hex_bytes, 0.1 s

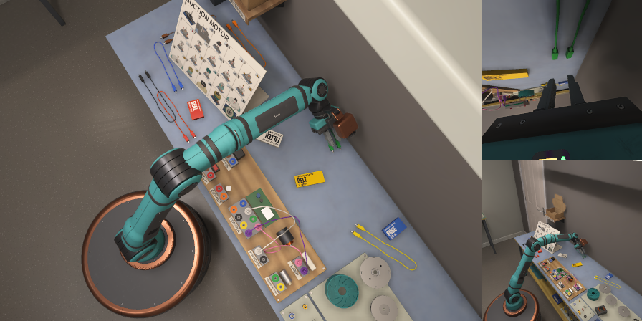R 343 1197 361, 47 63 -62, 80 0 61, 24. Base. Camera 1268, -1 97 23, 100 1 0

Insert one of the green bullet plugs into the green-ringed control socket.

82D7F78298177FE810C89800800800
